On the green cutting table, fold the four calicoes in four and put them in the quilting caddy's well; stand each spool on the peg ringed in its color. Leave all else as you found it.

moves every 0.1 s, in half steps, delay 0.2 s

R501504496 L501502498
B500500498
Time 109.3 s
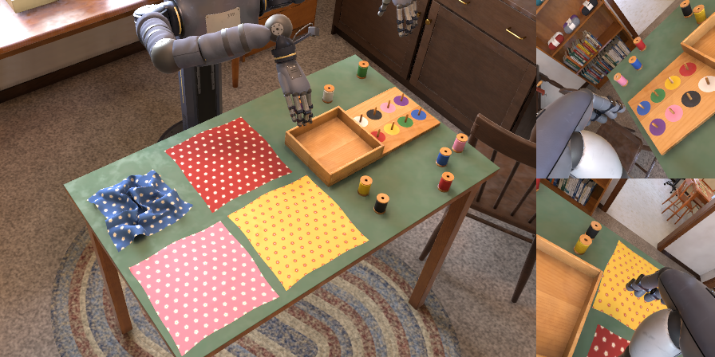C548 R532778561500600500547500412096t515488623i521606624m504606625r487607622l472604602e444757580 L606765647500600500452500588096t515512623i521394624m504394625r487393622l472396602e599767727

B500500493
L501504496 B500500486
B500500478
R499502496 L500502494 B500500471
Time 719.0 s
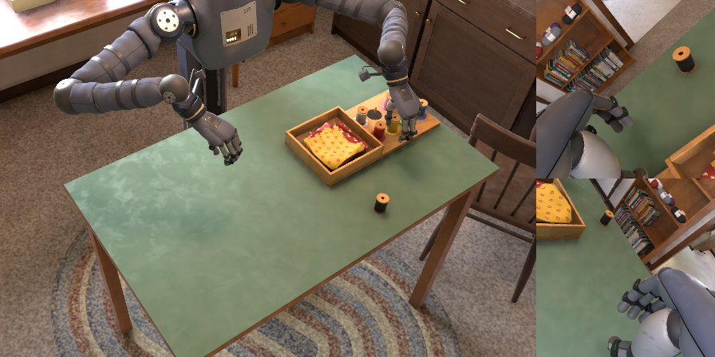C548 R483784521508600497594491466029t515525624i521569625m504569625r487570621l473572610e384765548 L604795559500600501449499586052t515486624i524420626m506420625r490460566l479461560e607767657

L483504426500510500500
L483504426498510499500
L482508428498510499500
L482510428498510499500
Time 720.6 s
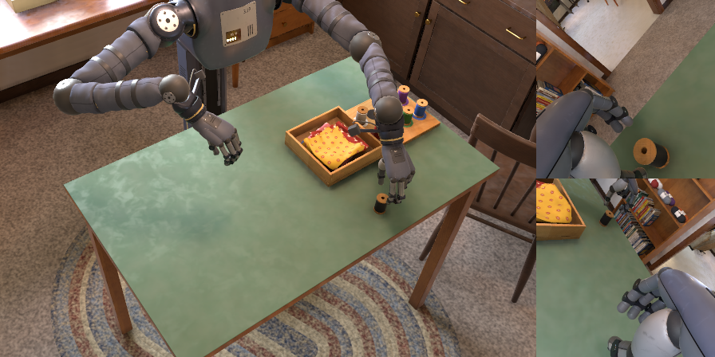C548 R483784521508600497594491466029t515525624i521569625m504569625r487570621l473572610e384765548 L593805511501600500468500595052t515487624i524420626m506420625r490460566l479461560e582766614

L500512500500502500500
L500520500499502502500
L498524499
L498526499e501502503
L498528499
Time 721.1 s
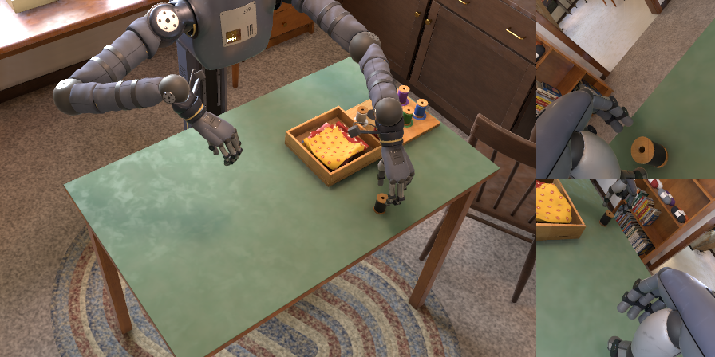C548 R483784521508600497594491466029t515525624i521569625m504569625r487570621l473572610e384765548 L593807512500600500469500595052t515487624i524420626m506420625r490460566l479461560e582767615

L502526501
L500526500
L500522500
L499518502
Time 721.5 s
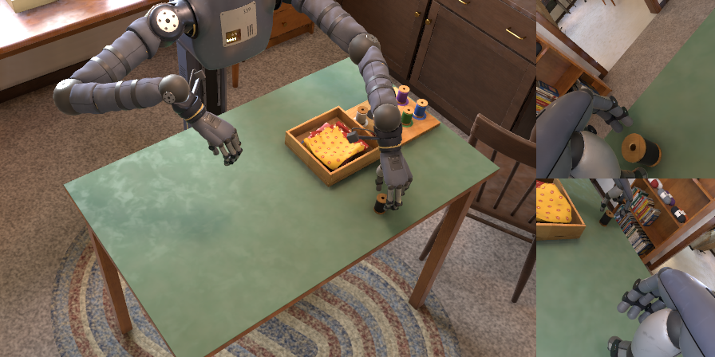C548 R483784521508600497594491466029t515525624i521569625m504569625r487570621l473572610e384766548 L593813511500600500469500595052t515487624i524420626m506420625r490460566l479461560e582769615

L500512500
hold
L500502500
Lt500498500i500501500m500501500
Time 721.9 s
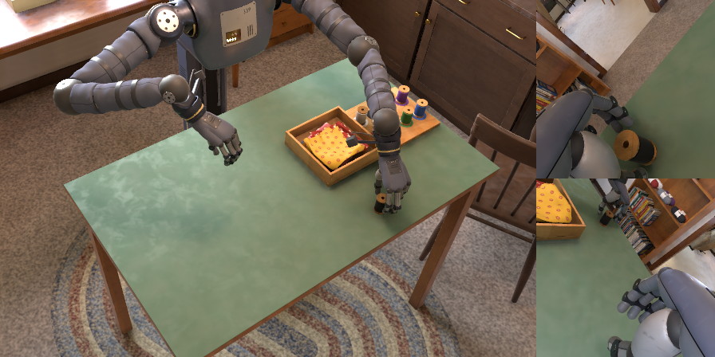C548 R483784521508600497594491466029t515525624i521569625m504569625r487570621l473572610e384766548 L593816511500600500469500595052t515487624i524420626m506420625r490460566l479461560e582771615

Lt500490500i500510500m500509500
Lt500487501i500513500m500512500
Lt500489500i500513499m500512500
Lt500496500m500506500
Li500502499m500501499
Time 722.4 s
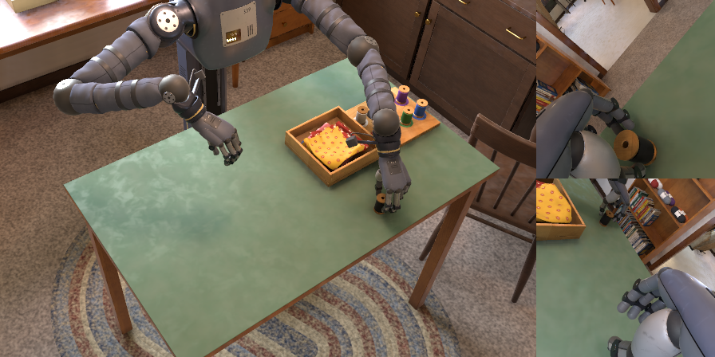C548 R483784521508600497594491466029t515525624i521569625m504569625r487570621l473572610e384766548 L592816511500600500469500595041t515481624i524425626m506425626r490460566l479461560e582771615

Lt501493498i499503499m500501499r500500499l500500499
Lt501488497i499505499m500503498r500500497l500500497
Lt501486496i499507498m500505498
Lt501488497i499508498m500506498r500500497l501499497
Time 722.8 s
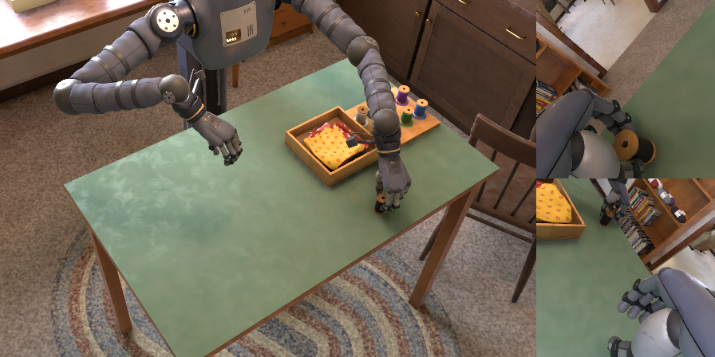C548 R483784521508600497594491466029t515525624i521569625m504569625r487570621l473572610e384766548 L593816511500600500469500595029t515477625i524432625m506432625r490460566l479461560e582771615

Lt501490498m500505499r500500497l501499498
Lt501492499i499506499m500504499l501499498
Lr500500497l500500498
Lm500503499l500500498
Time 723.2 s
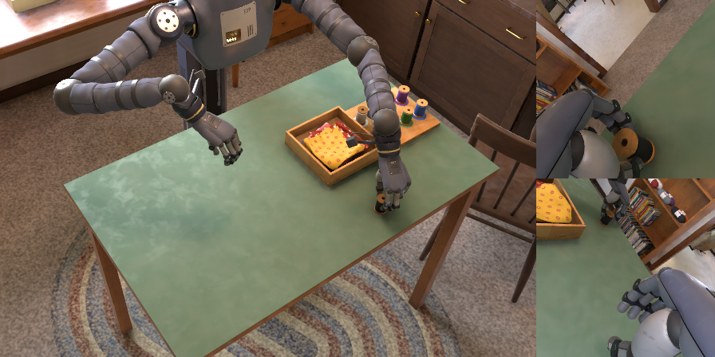C548 R483784521508600497594491466029t515525624i521569625m504569625r487570621l473572610e384766548 L593816511500600500469500595027t515474624i524432625m506433625r490460562l479460556e582771615

Lt502491498r500499497l500500498
hold
Lr500499498l500499498
hold
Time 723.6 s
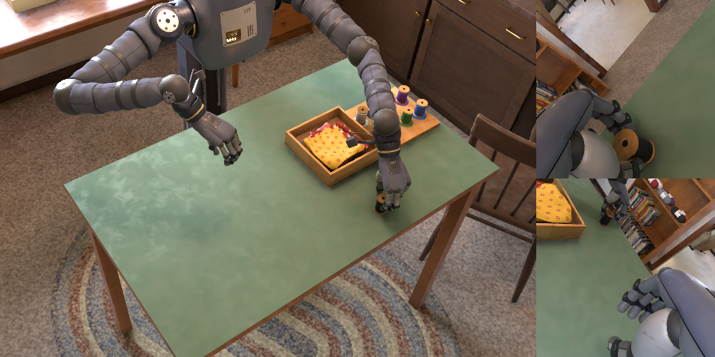C548 R483784521508600497594491466029t515525624i521569625m504569625r487570621l473572610e384766548 L593816511500600500469500595027t515475624i524433625m506433625r490460559l479460553e582771615

hold
L500492500500496500500r500499499l500499499
L499482502500492500500
L500470506500490500500
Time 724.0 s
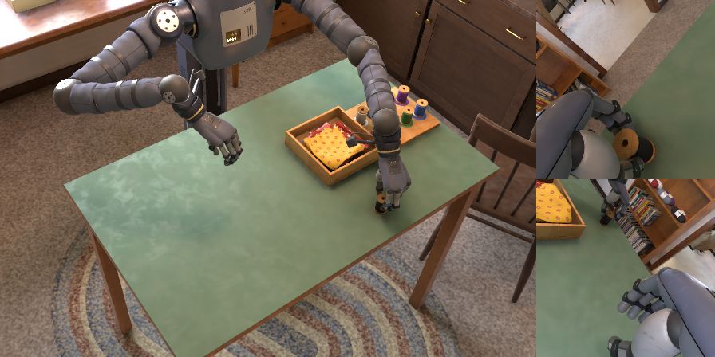C548 R483784521508600497594491466029t515525624i521569625m504569625r487570621l473572610e384766548 L593816511500600500469500595027t515475624i524432626m506433625r490459557l478459551e582771615

L501464511500490500500
L502454518500490500500
L501448528500490500500
L503444541500488500500
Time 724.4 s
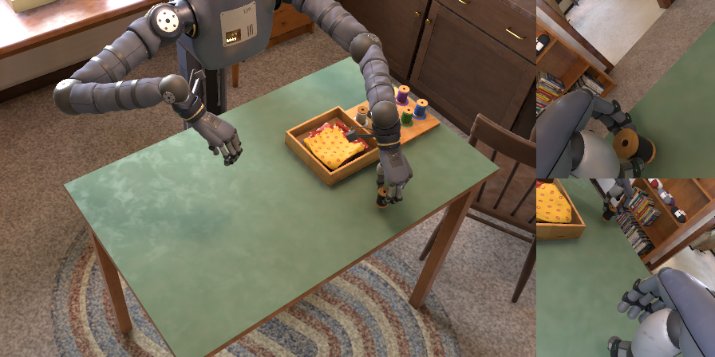C548 R483784521508600497594491466029t515525624i521569625m504569625r487570621l473572610e384766548 L593810513500600500463500593027t515475624i524432626m506433625r490458556l478458551e583769616

L505446554500488500500
L506452563502490501500t501489498i499507499m500504499r499499500
L504458569502490501500t501488497i499507498e542482550
L504464573502490501500t501487497i499508498m500505498e542484557
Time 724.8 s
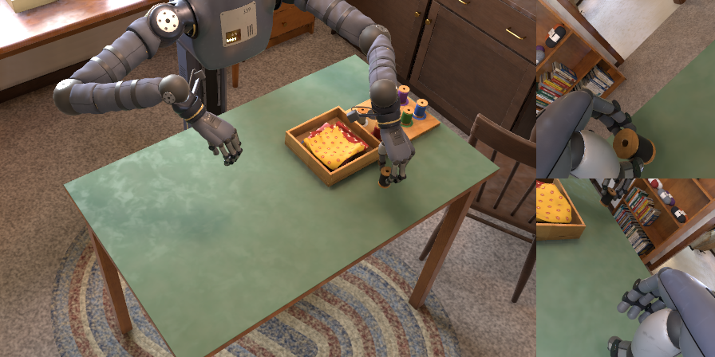C548 R483784521508600497594491466029t515525624i521569625m504569625r487570621l473572610e384766548 L593797522500600499454501589027t515475624i524432626m506433625r490458556l478458551e590766622

L506470576502490501500e537488553
L505476578502490501500e534494556
L504482580502490501500e532492560
L506486580502490501500
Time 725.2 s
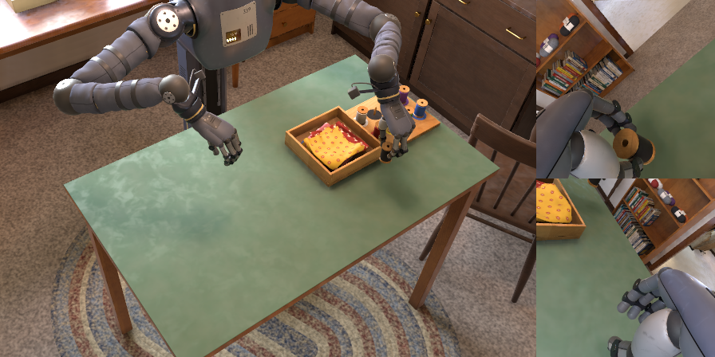C548 R483784521508600497594491466029t515525624i521569625m504569625r487570621l473572610e384766548 L594789538500600500448501585026t515474624i524433626m506433625r489457556l478458551e599763634

L506488580502490501500
L506492582502490501500
L506496582501490503500
L506500582501490503500
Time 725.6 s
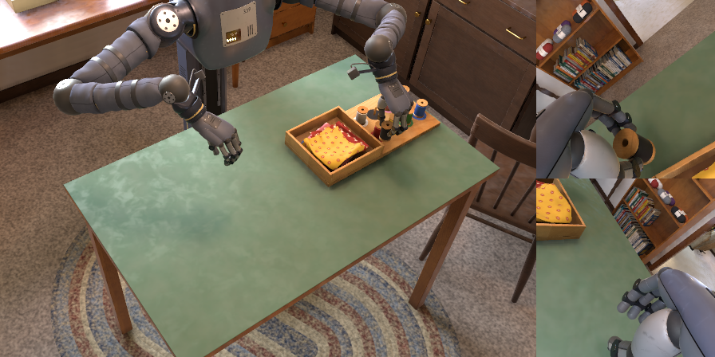C548 R483784521508600497594491466029t515525624i521569625m504569625r487570621l473572610e384766548 L595786555501600500441501581026t515474624i524433626m506433625r489457556l478458551e605763647

L506502582502490501500
L506506582502490501500
L506510582502490501500
L506514580502490501500
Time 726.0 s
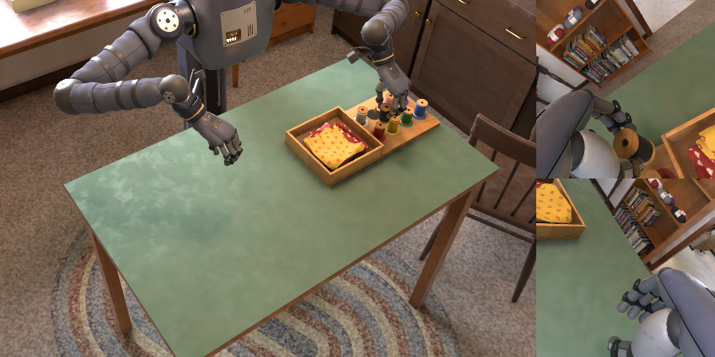C548 R483784521508600497594491466029t515525624i521569625m504569625r487570621l473572610e384766548 L596785570500600500436501577026t515474624i524433626m506433625r489457556l478458551e609763661

L506518580500490500500
L505524578500490500500
L504532575502490501500t502490497i498507498m500503499
L505536565502492501500t502492498i498506498
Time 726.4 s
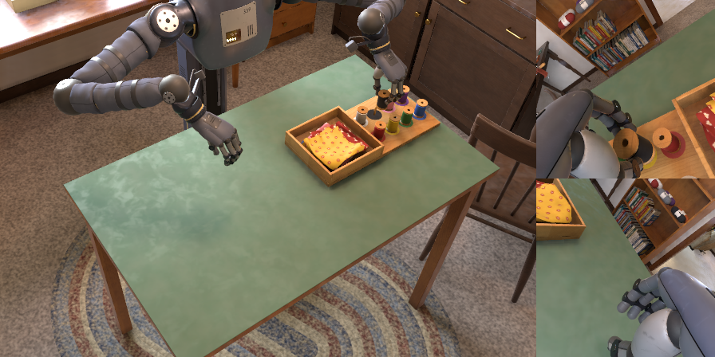C548 R483784521508600497594491466029t515525624i521569625m504569625r487570621l473572610e384766548 L597788590501600499430501571026t515474624i524433626m506433625r489457556l478458551e610763678

L505540553502494501500
L502540537i499506499m500502500
L500540523t501491498
L502534513
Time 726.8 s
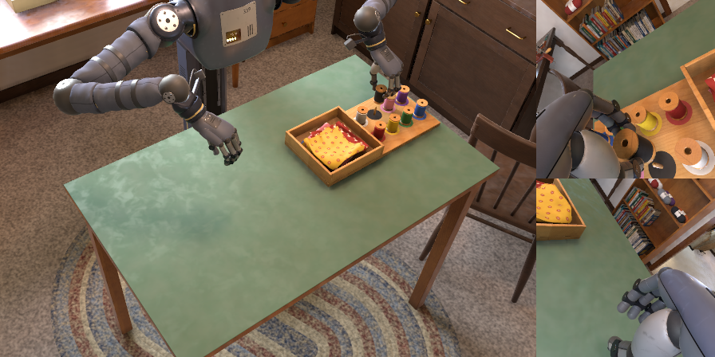C548 R483784521508600497594491466029t515525624i521569625m504569625r487570621l473572610e384766548 L598796603500600500426500567027t516475624i524433625m506433625r489457556l478458551e608762693

L501526504
L500514500
L500508500
hold
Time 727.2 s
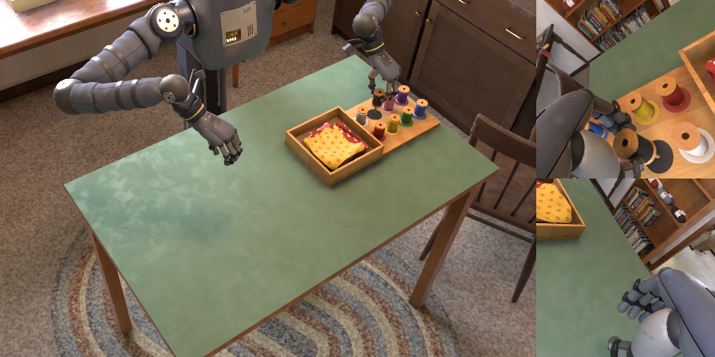C548 R483784521508600497594491466029t515525624i521569625m504569625r487570621l473572610e384766548 L598802605500600501426500567027t516475624i524432626m506433625r489457556l478458551e607763698

hold
hold
L500502500498498499500
L497506501
L497510501t500492498
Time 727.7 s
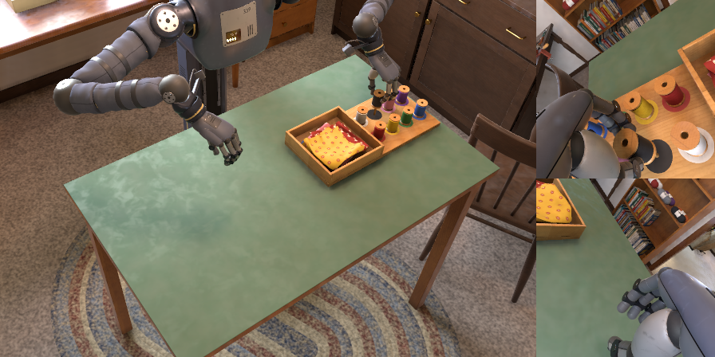C548 R483784521508600497594491466029t515525624i521569625m504569625r487570621l473572610e384766548 L598802605500600500426500567027t516475624i524432626m506433625r489457556l478458551e607763698

L500512500
L500514500
L500514500
L500514500e501494503
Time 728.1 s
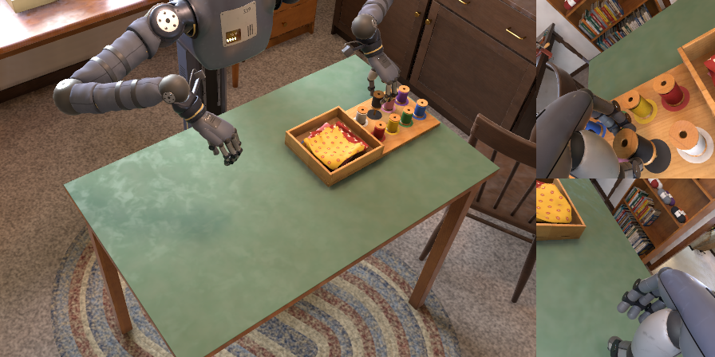C548 R483784521508600497594491466029t515525624i521569625m504569625r487570621l473572610e384766548 L598804605501600500425501566027t515475624i524433626m506433625r489457556l478458551e606763699

L500512500
L500512500
L500514500
L500514500
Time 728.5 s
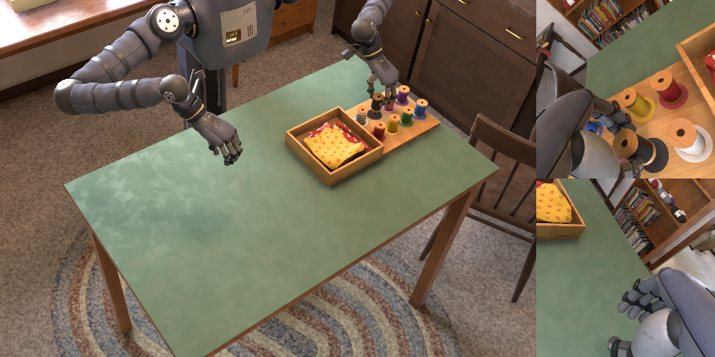C548 R483784521508600497594491466029t515525624i521569625m504569625r487570621l473572610e384766548 L598806605501600500425501566027t515475624i524433626m506433625r489457556l478458551e606763699

L500514500t501492499m500503499
L500514500
L500514500
L500514500
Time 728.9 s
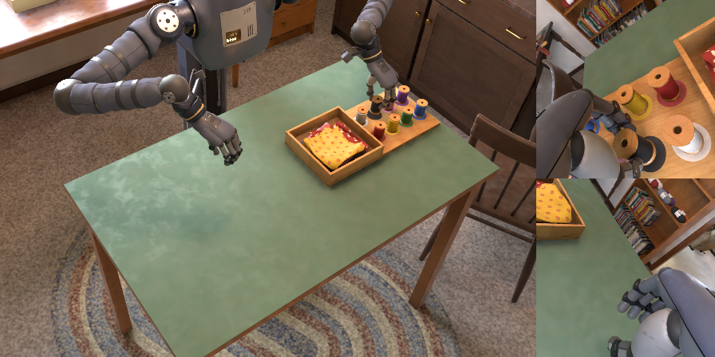C548 R483784521508600497594491466029t515525624i521569625m504569625r487570621l473572610e384766548 L598809605501600500425501567027t515475624i524433626m506433625r489457556l478458551e606764699

L500512500
L500512500
L500510500
hold
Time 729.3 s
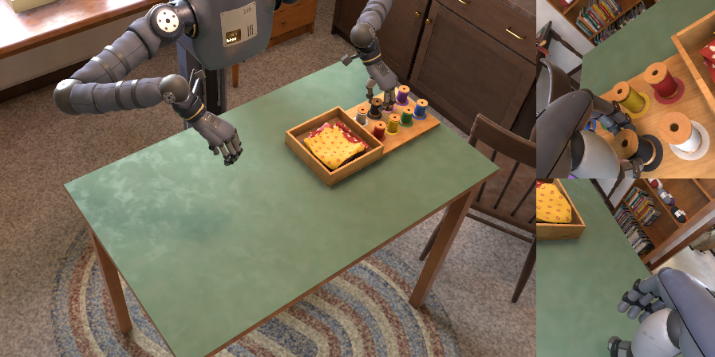C548 R483784521508600497594491466029t515525624i521569625m504569625r487570621l473572610e384766548 L598811605500600500425500567027t515475624i524433626m506433625r489457556l478458551e606764699

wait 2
Lt500496499i500503499m500501499
Lt500501500i500499500m500499500
Lt500502500i500498500m500498500
Lt500503500i500497500m500497500
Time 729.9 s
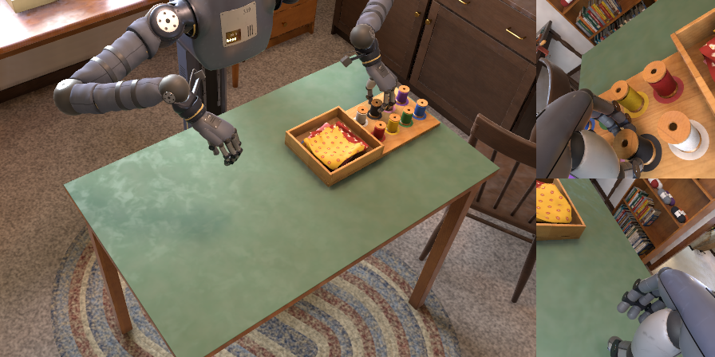C548 R483784521508600497594491466029t515525624i521569625m504569625r487570621l473572610e384766548 L598812605500600500425501566027t515475624i524433626m506433625r489457556l478458551e606765699

Lt500504500i500496500m500496500
Lt500507500i500491500m500492500r500501502l500501502
Li500493500r501503504l500501503
Lr500502506l500501503
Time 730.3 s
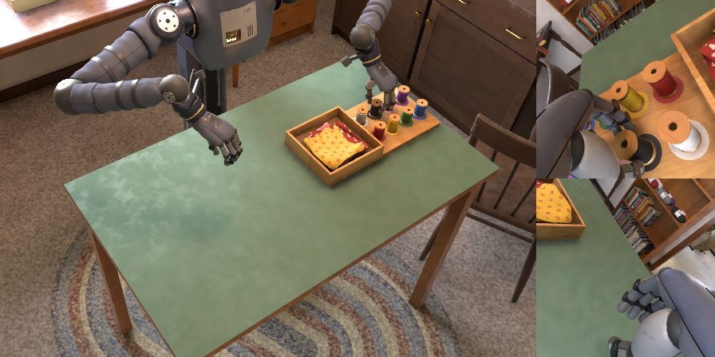C548 R483784521508600497594491466029t515525624i521569625m504569625r487570621l473572610e384766548 L598812605500600500425501566034t514478624i524429626m506430625r489457556l478458551e606765699

Lr500501503l501502505
Lr500500502l501501503
L499498502r500500502l500500503
L499490502l500500502
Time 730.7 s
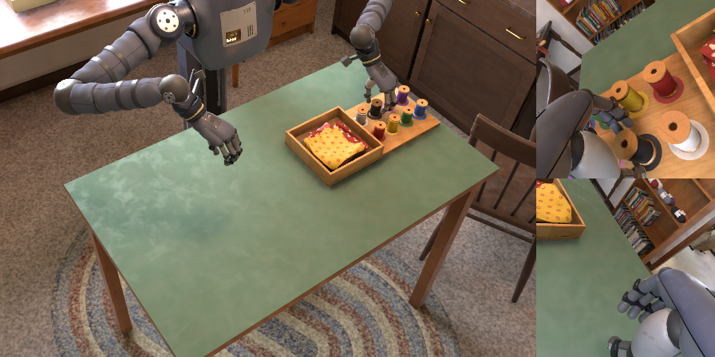C548 R483784521508600497594491466029t515525624i521569625m504569625r487570621l473572610e384766548 L598812605500600500425501566046t514484624i524422626m506423625r490460561l478460555e606765699

L500478500r500500502
L500468500m500499500r500500502
L500464500t501501500i500498500m500498500r500500502l501500501
L500466500499502502500t501500500i500499500m500499500r500500502
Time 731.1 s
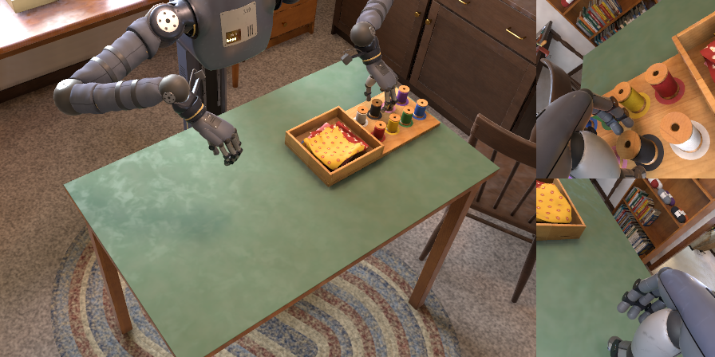C548 R483784521508600497594491466029t515525624i521569625m504569625r487570621l473572610e384766548 L598810605500600500425500567047t514484624i524422626m506423625r490460563l478460558e606764699

L499464504499506502500t500504500i500496500m500495500
L499458508500506500500t500501500i499500500m500499500l500501501
L500450513500506500500t500507500i500494500m500494500
L498450518t500501500i500499500m500499500
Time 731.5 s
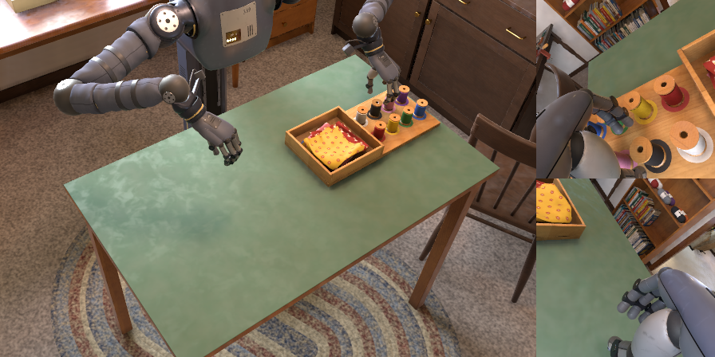C548 R483784521508600497594491466029t515525624i521569625m504569625r487570621l473572610e384766548 L598801606500600499426500568049t515485624i524421626m506421625r490460566l479460559e606762700

L499452523500504500500t500508500i500493500m500493500
L497456528500506500500t500501500i500499500m500499500
L497460535502506501500t500508500i500492500m500492500
L495464539500504500500t500502500i500499500m500499500
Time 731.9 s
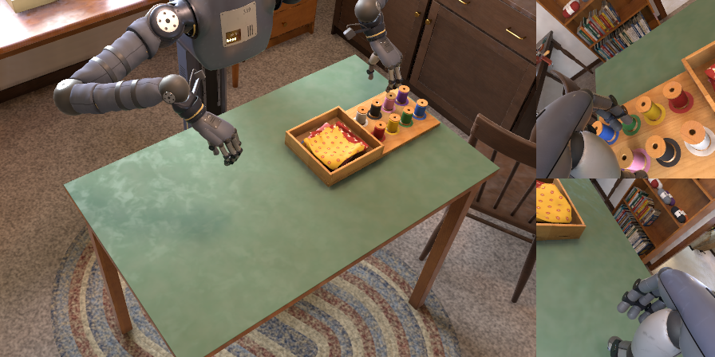C548 R483784521508600497594491466029t515525624i521569625m504569625r487570621l473572610e384766548 L598790609500600499429501570058t515490625i524417626m506416625r490460566l478461560e606758703

L496468541500504500500t500508500i500492500m500492500
L495472545500506500500
L496476547
L495482551501504503500
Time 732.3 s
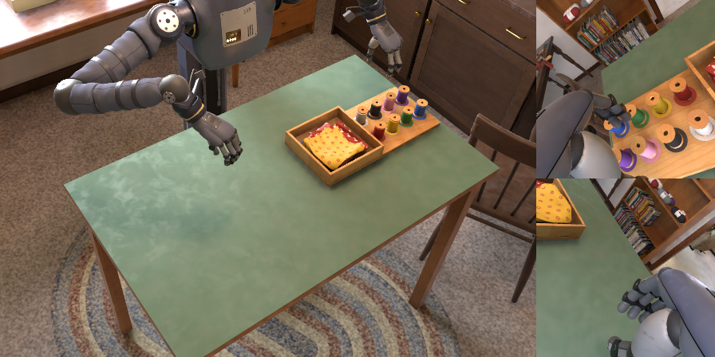C548 R483784521508600497594491466029t515525624i521569625m504569625r487570621l473572610e384766548 L597782617500600499432501573070t515496625i524411626m506411625r490460566l478461560e602753712

L495486545
L496490537500502500500
L498494525
hold
